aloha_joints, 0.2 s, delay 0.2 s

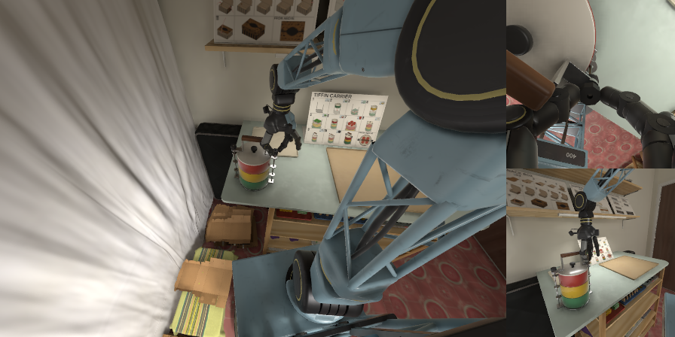R joints 14 0 14 119 0 61 73, 527 0 224, -1 0 -100, 30 -95 0, 20, tips 0 -23 176, 30 100 175, 0 20 178, -30 96 176. Torso joints 472. Base. Camera 17 189 697, 66 -12 -74, -18 -98 0
[0.239, 0.003, 0.238, 2.072, 0.003, 1.073, 1.266, 0.13, 0.000, -0.023, 0.176, 0.030, 0.100, 0.175, 0.000, 0.020, 0.178, -0.030, 0.096, 0.176, 0.472, 0.000, 0.000, 0.000]

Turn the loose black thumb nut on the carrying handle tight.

[0.236, -0.003, 0.235, 2.076, -0.005, 1.064, 0.973, 0.14, 0.000, -0.024, 0.176, 0.030, 0.102, 0.173, 0.000, 0.021, 0.178, -0.030, 0.097, 0.176, 0.472, 0.000, 0.000, 0.000]
